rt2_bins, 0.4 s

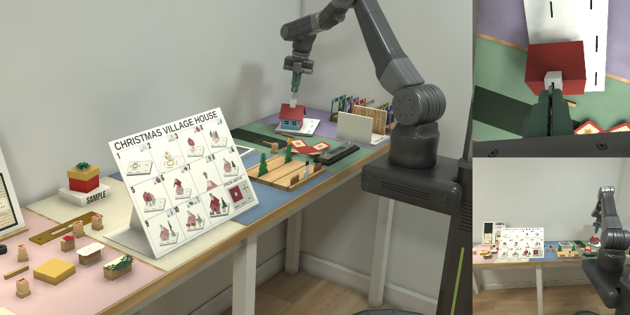R 662 -252 1024, 11 4 -99, -92 -37 -12, 2. Base. Camera -585 1718 1580, 58 -74 -34, -78 -62 2

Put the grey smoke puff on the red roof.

0 128 128 121 126 135 128 254 128 128 128
